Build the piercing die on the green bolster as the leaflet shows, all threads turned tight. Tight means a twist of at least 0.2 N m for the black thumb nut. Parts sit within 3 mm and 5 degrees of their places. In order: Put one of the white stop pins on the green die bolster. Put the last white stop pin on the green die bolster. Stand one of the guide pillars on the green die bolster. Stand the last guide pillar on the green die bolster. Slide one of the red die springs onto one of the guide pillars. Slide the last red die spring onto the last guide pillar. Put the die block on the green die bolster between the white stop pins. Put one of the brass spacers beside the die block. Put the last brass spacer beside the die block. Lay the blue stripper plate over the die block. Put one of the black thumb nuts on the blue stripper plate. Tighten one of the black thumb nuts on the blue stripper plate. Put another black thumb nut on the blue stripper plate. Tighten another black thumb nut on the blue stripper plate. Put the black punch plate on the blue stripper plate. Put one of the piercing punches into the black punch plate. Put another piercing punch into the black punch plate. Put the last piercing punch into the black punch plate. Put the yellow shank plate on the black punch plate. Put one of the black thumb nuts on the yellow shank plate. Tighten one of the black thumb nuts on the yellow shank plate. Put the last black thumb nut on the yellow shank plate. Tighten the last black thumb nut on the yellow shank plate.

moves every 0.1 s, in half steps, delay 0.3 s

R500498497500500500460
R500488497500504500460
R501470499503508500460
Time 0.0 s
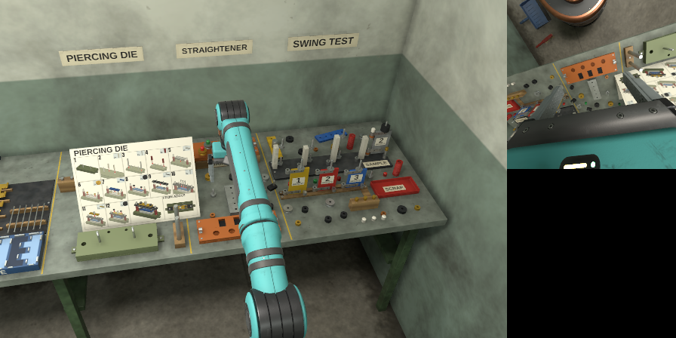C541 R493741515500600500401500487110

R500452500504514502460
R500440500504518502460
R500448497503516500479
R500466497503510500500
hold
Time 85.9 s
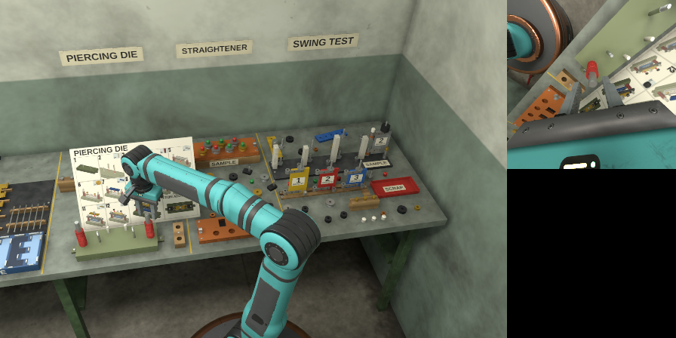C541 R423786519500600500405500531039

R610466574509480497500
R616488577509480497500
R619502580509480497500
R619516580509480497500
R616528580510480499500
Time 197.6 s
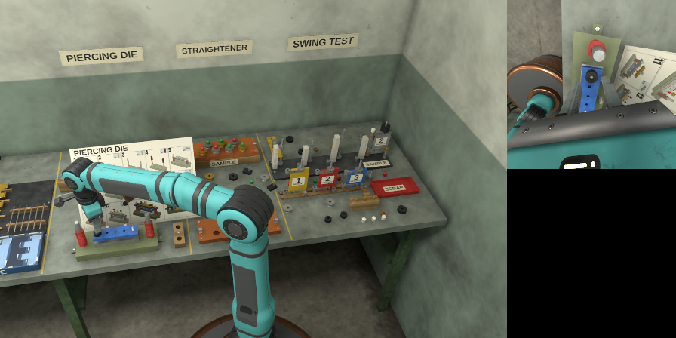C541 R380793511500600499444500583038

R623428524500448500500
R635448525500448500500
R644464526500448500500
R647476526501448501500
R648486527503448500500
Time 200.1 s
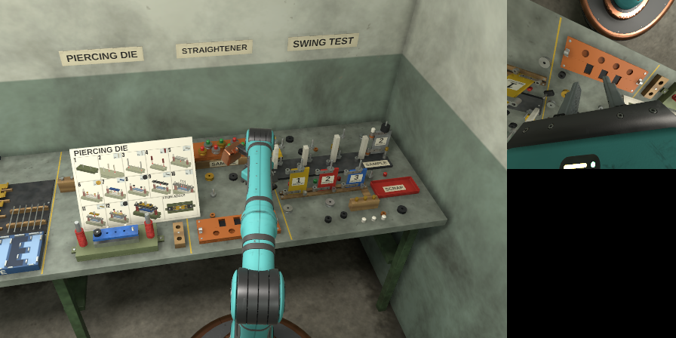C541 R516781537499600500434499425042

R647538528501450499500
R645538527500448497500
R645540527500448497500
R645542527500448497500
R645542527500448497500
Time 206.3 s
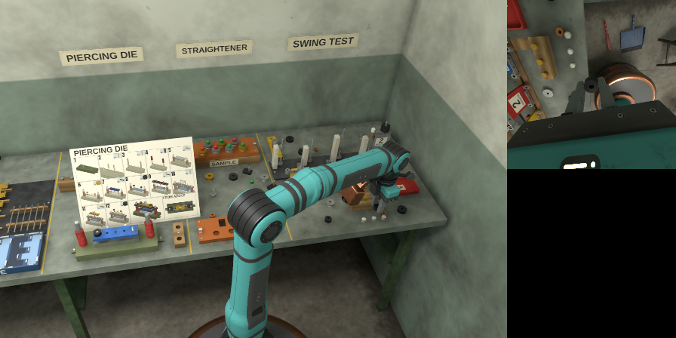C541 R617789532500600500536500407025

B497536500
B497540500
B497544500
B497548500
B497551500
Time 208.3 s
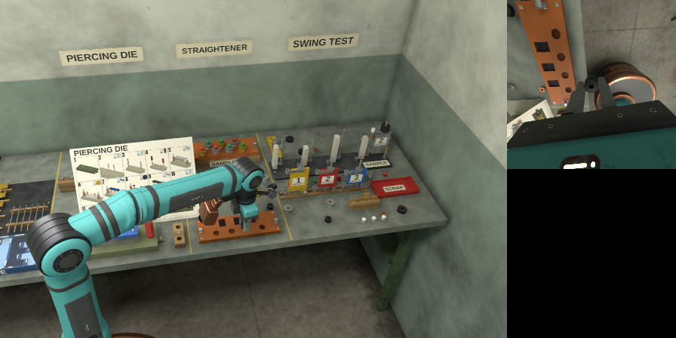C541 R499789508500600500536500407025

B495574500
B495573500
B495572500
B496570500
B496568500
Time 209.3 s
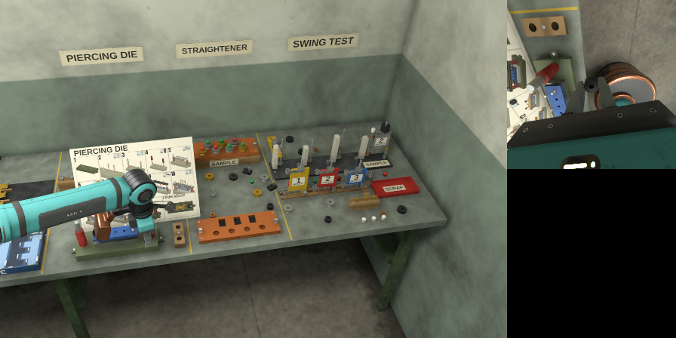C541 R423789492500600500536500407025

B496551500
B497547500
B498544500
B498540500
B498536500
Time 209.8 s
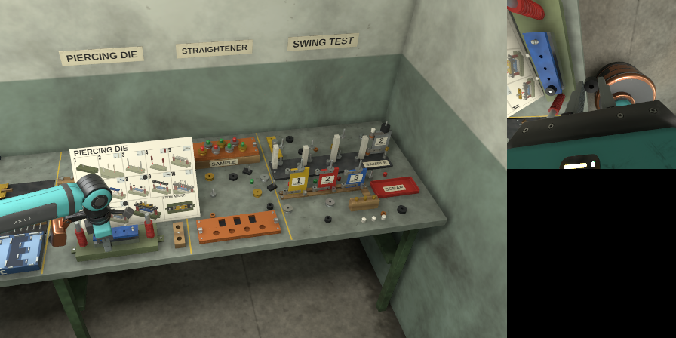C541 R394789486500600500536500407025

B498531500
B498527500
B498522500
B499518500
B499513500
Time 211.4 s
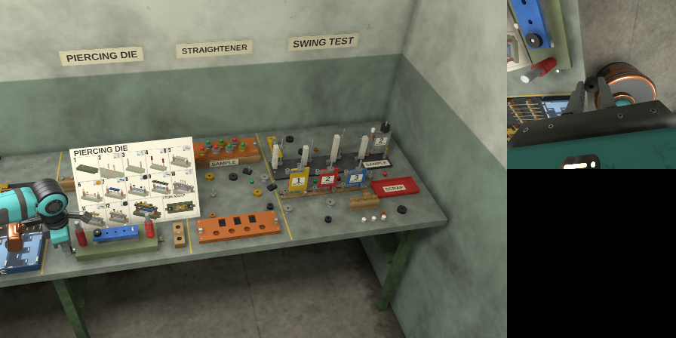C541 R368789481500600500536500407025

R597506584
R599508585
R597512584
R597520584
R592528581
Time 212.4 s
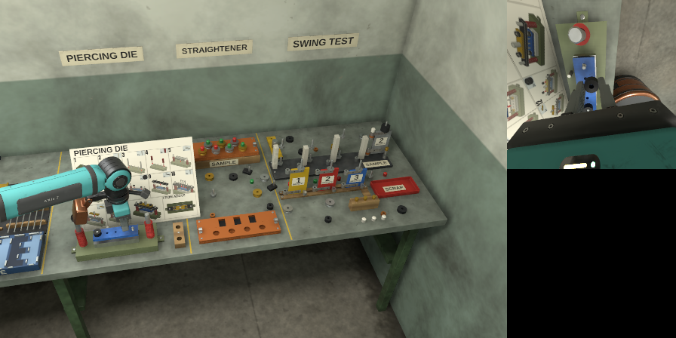C541 R405796513499600499536500407025

hold
R499498499
hold
hold
R499498499
R499502499
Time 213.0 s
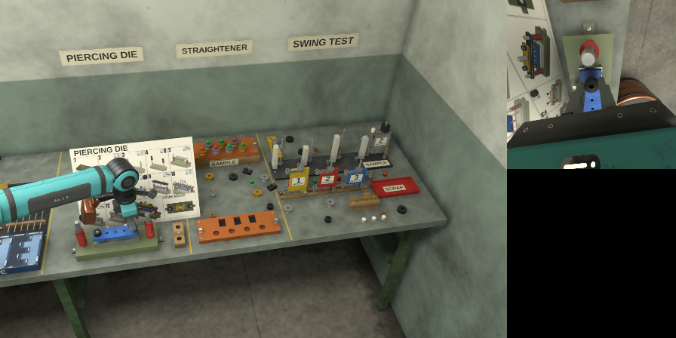C541 R408799516500600500536500407025

R499506499
R499510499
R499510499
R499512499
R499512499
hold
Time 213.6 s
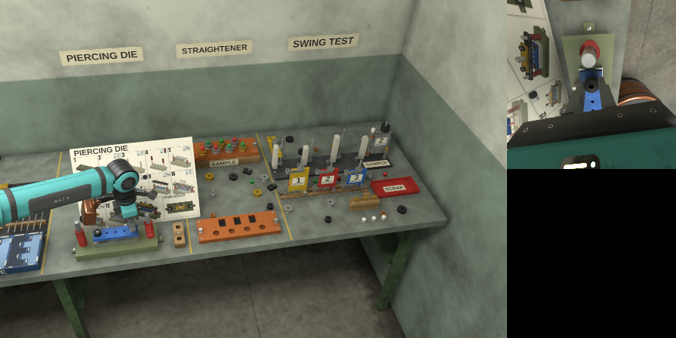C541 R408800516500600500536500407025

hold
R499502499500502500500
hold
hold
hold
R499496499
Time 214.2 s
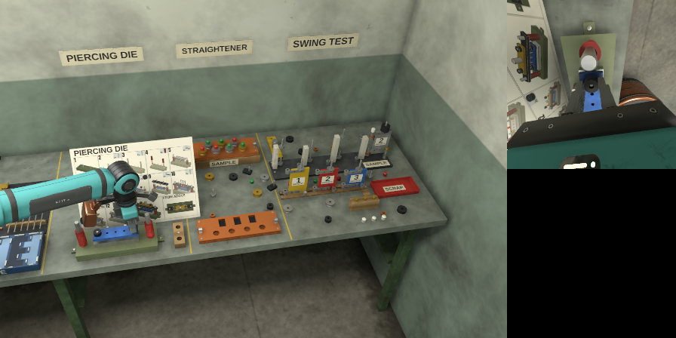C541 R408802516500600500536500407025

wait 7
R499498499501546499500
R499500499501590499500
R499500499500626500500
R499500499500638500500
R499500499500644500500
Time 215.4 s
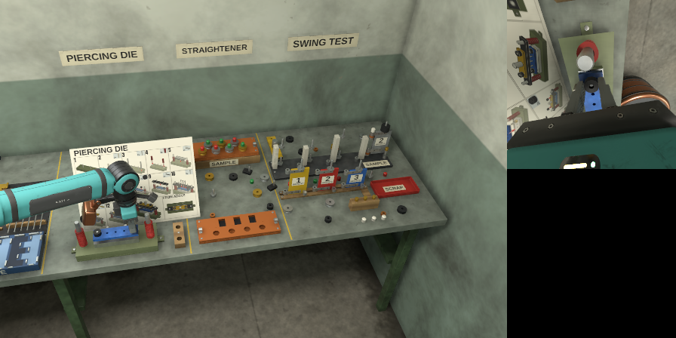C541 R408802516500600500524500403025

R499500499501644499500
R499500499501644499500
R499500499501644499500
R499500499500646500500
R499500499501646499500
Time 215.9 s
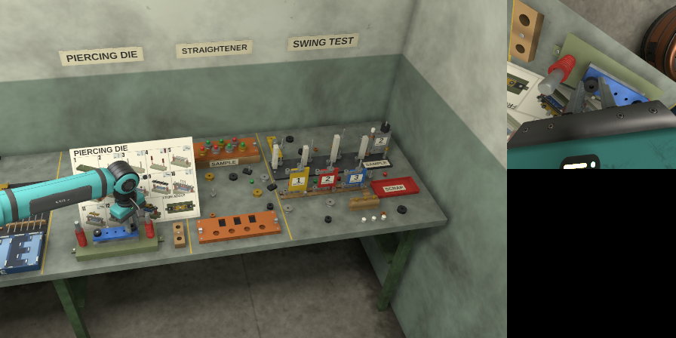C541 R408802517500600500433500425025

R499500499501646499500
R499500499501644499500
R499500499500644500500
R499500499500646500500
R499500499500646500500
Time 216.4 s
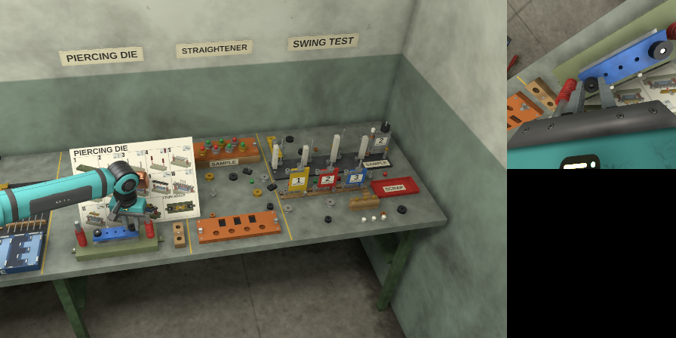C541 R408802517500600500402500518025

R499500499499646499500
R499500499499644499500
R499500499500644500500
R499500499500646500500
R499500499500646500500
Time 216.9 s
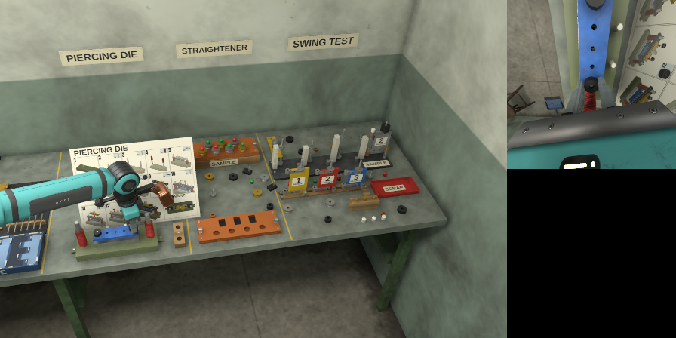C541 R408802517500600500465500594025

R499500499500646500500
R499500499500644500500
R499500499500644500500
R499500499500644500500
R499500499500646500500
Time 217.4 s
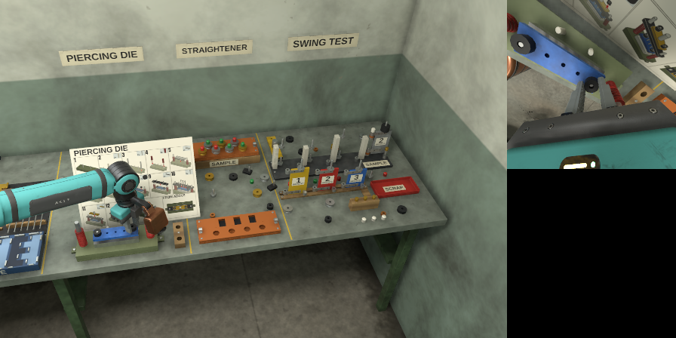C541 R408802516500600500562500579025

R499500499500646500500
R499500499500646500500
R499500499500638500500
R499500499500600500500
hold
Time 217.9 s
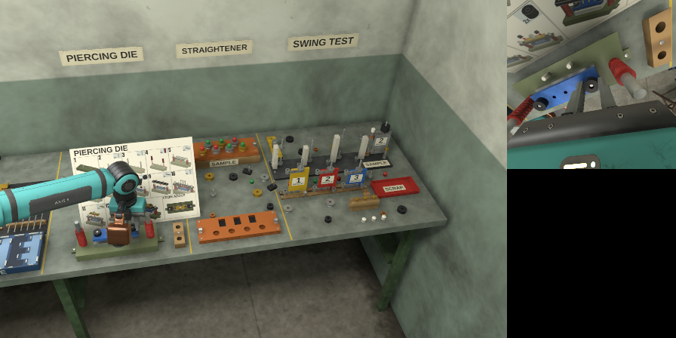C541 R408802516500600500599500488025

R499500499500522500500
hold
hold
hold
hold
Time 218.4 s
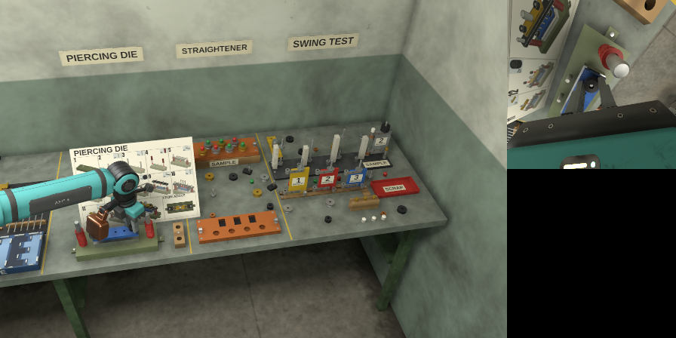C541 R408802516500600500579500439025

R499496499500500500500
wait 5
R499496499500500500500
hold
R499496499500490500510
R499498499500454500509
R499500499500414500500
R499500499500382500500
R499498499500366500500
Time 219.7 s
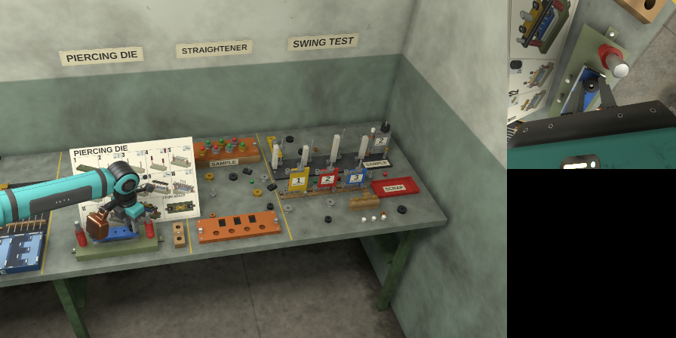C541 R408802516500600500580500440035

R499498499501358499500
R499498499501354499500
R497496497500352500500
R497496497500352500500
R499496499500352500500
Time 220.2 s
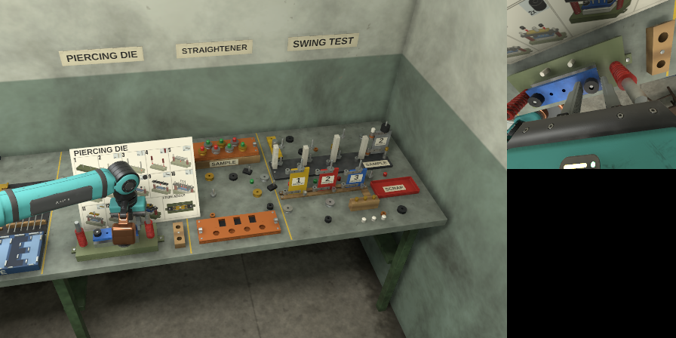C541 R408803517500600500598500521034

R499498499501352499500
R499498499501352499500
R497496497501352499500
R499496496500352500500
R499496496500352500500
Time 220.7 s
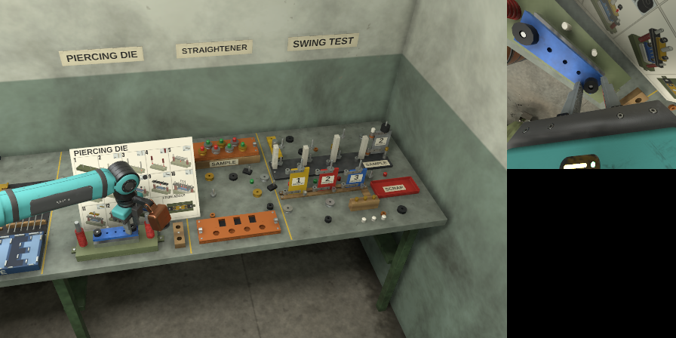C541 R408803517500600500531500595034

R500498497500352500500
R499496499500352500500
R499496499500352500500
R499496499500352500500
R499496499501352501500
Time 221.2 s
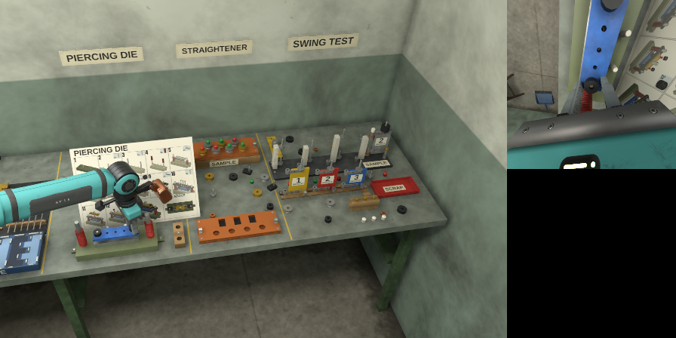C541 R408803516500600499433501575034

R499498499501352501500
R499498499501352501500
R499498499500352500500
R497496497500352500500
R497496497500352500500
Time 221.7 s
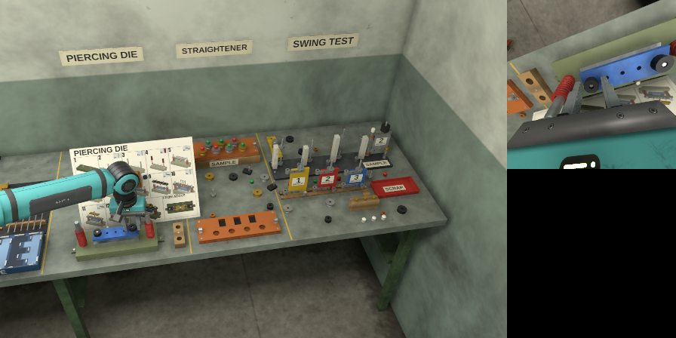C541 R408803517500600500402500480034

R499496499500352500500
R500496497500358500500
R500498497499428501500
R499498499499518501477
R499498499500594500500
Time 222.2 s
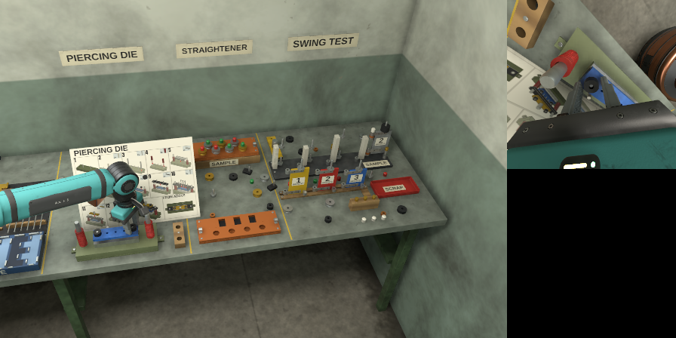C541 R408803517500600500468501405034

R499496499500630500500
R499496499500644500500
R499496499500646500500
R499496499501648499500
R499496499501648499500
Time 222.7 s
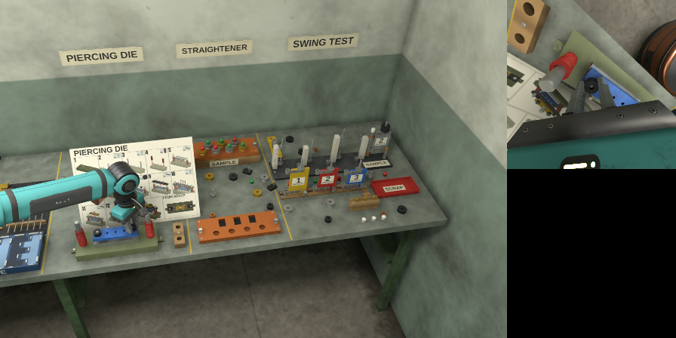C541 R408803516500600500444500417023

R499496499501648499500
R499496499501648499500
R499496499500648500500
R499496499500648500500
R499496499499648499500
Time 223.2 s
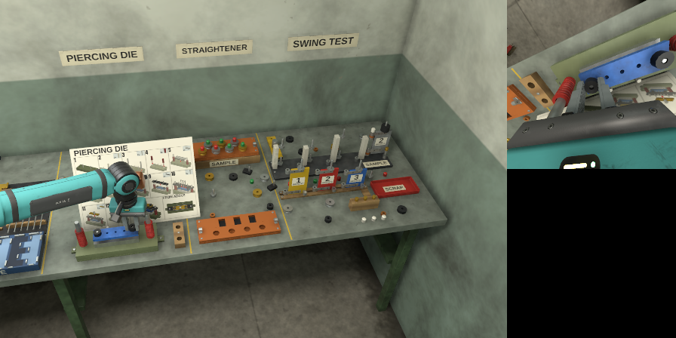C541 R408803516500600500400500507023

R499496499499648499500
R499496499499648499500
R499496499499648499500
R499496499499648499500
R499496499500648500500
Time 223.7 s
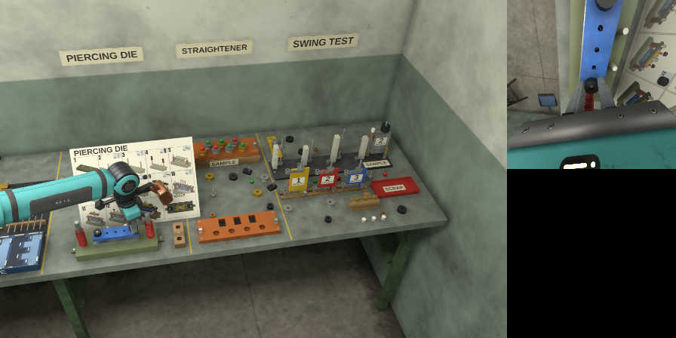C541 R408803516500600500456500590023

R499498499500648500500
R499498499500648500500
R499498499500648500500
R499498499500648500500
R499498499500648500500
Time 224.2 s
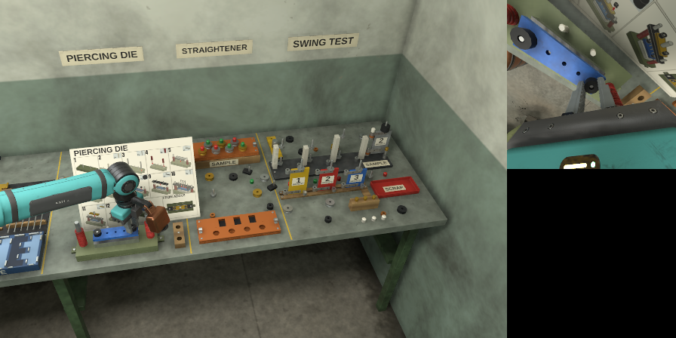C541 R408803517500600500555500583023

R499498499500648500500
R499498499500648500500
R499498499500646500500
R499498499500612500500
R499496499500566500500
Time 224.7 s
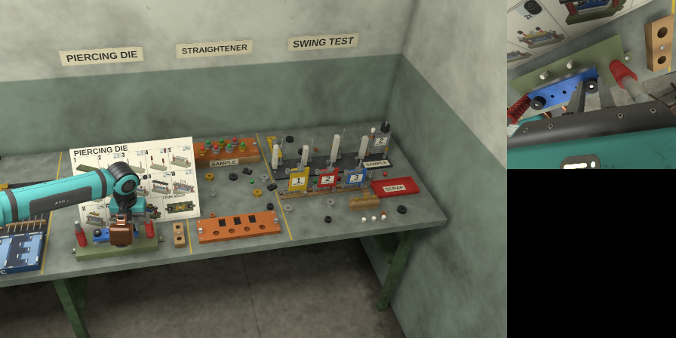C541 R408803517500600500600500494023

hold
hold
hold
hold
R499496499500454500511
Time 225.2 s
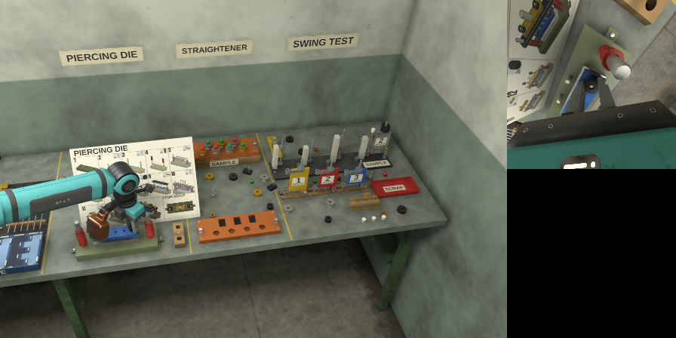C541 R408803517500600500579500439023

R499496499500408500500
R497496497500370500500
R497498497500358500500
R497498497500354500500
R499498499500352500500
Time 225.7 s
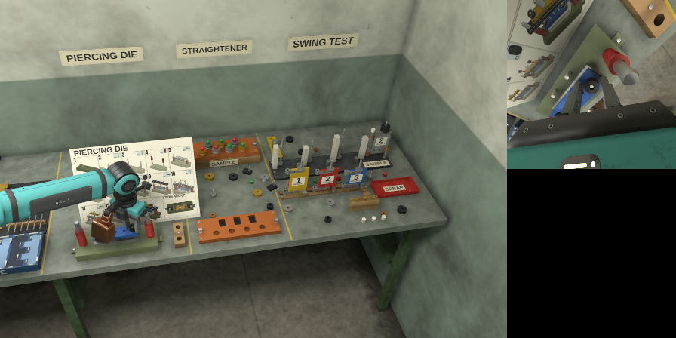C541 R408803517500600500593500464034

R499496499500352500500
R499496499500352500500
R497496497501352499500
R497498497501352499500
R499496496501352499500
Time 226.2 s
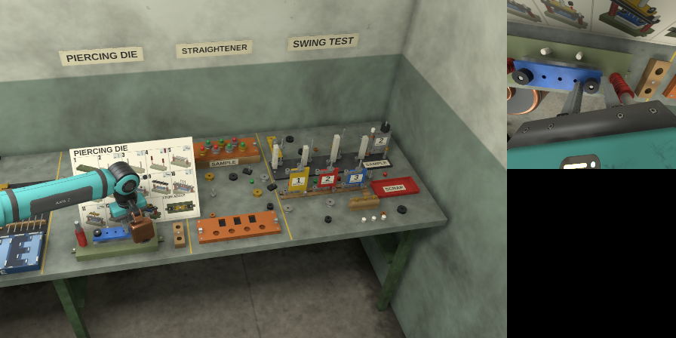C541 R408803517500600500579500562034

R500496497500352500500
R500496497500352500500
R499498499500352500500
R499498499500352500500
R499496499500352500500
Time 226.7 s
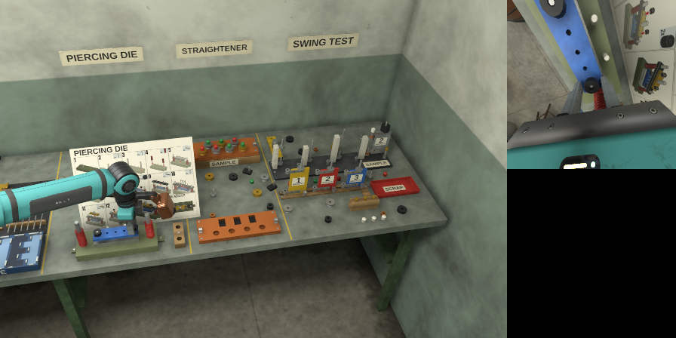C541 R408803516500600500486500599034

R499496499500352500500
R499496499501352501500
R497496497501352501500
R497498497501352501500
R499498499500352500500
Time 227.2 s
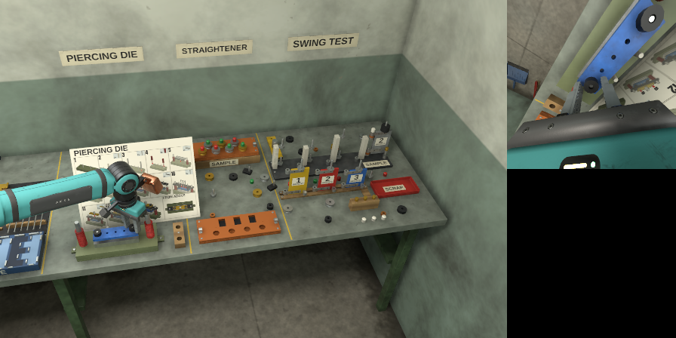C541 R408803517500600499407501537034

R499498499500352500500
R500496497500352500500
R500496497500352500500
R500496497500352500500
R499496499499368501500
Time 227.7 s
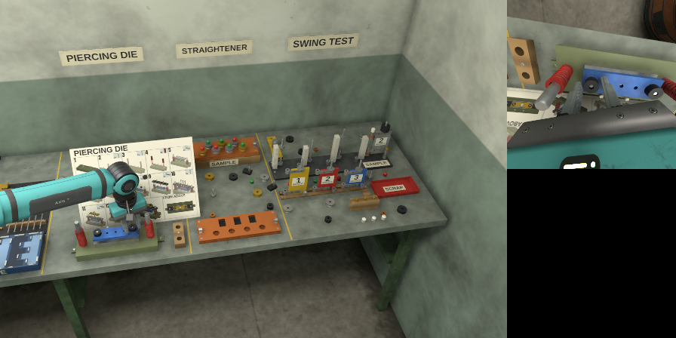C541 R408803517501600500421500438034

R499498499499444501500
R499498499500534500477
R499498499500604500500
R497496497500636500500
R499496499500646500500
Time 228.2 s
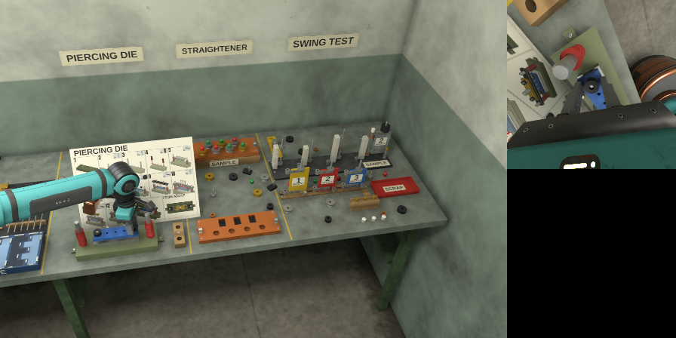C541 R408803517500600500488500401034

R499496499500648500500
R499496499501648499500
R499496499501648499500
R499496499501648499500
R499496499501648499500
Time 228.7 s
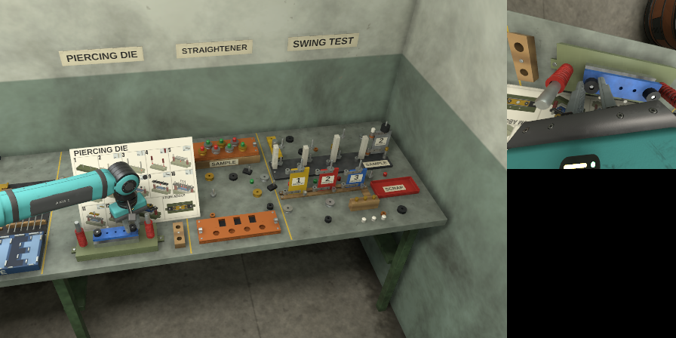C541 R408803516500600499413500451025

R499496499501648499500
R499496499501648499500
R499496499501648499500
R499496499499648499500
R499496499499648499500
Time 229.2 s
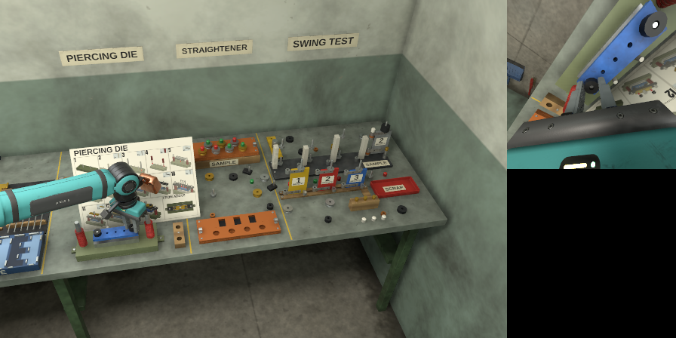C541 R408803516500600500414500550025

R499496499499648499500
R499496499499648499500
R499496499500648500500
R499496499500648500500
R499496499500648500500
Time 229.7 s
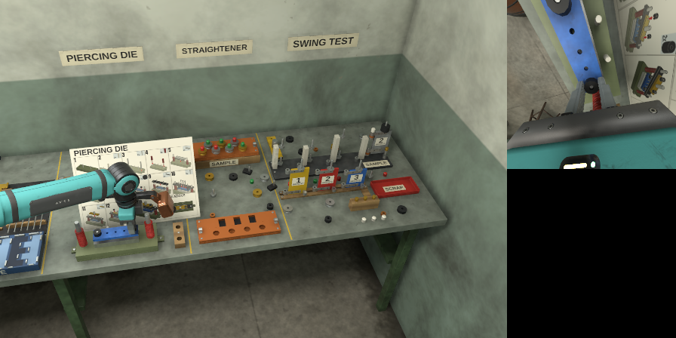C541 R408803517500600500500500600025

R499496499500648500500
R499496499500648500500
R499496499500648500500
R499496499500648500500
R499496499500648500500
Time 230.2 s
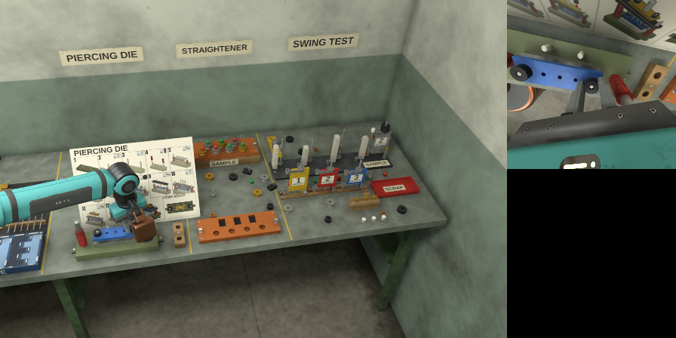C541 R408803517500600500587500550025

R499496499500640500500
R497496497500602500500
hold
hold
hold
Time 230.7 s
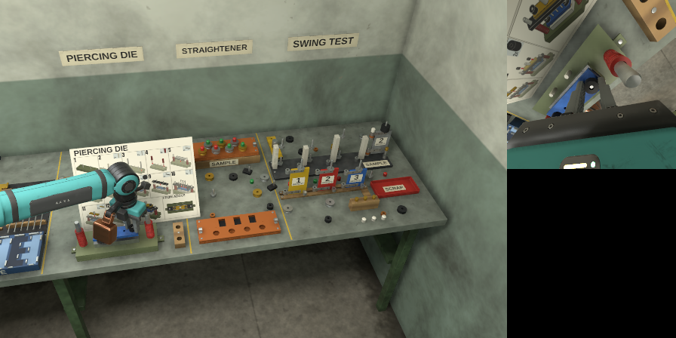C541 R408803517500600500588500452025

R497496497500502500500
hold
hold
hold
R497496497500452500510
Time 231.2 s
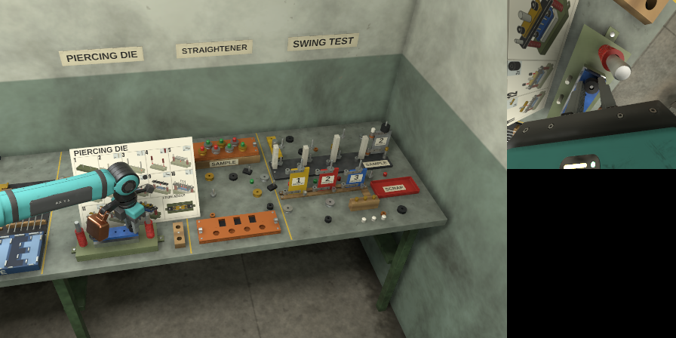C541 R408803517500600500579500439025

R497496497500406500509
R499496499500370500500
R499498499500358500500
R499498499500354500500
R499498499500352500500
R499496499500352500500
